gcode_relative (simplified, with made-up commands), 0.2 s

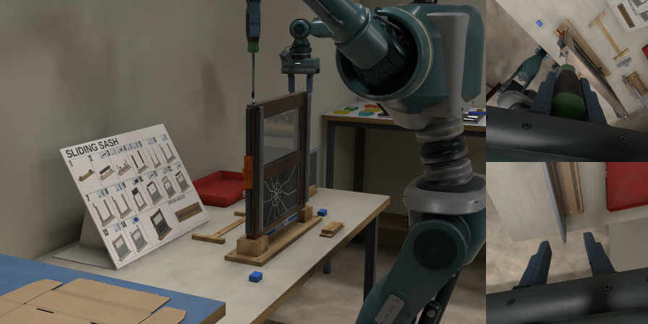R 490 -439 315, -1 -1 -100, 100 3 -1, 44. L 367 136 528, 0 0 -100, 58 -81 0, 29. Base. Camera -308 1478 558, 45 -87 -21, -89 -46 0

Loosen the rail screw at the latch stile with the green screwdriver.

T2 G91 G1 X0.4 Y-1.0 Z-0.4 A0.3 B0.3 C-25.1 S0.4
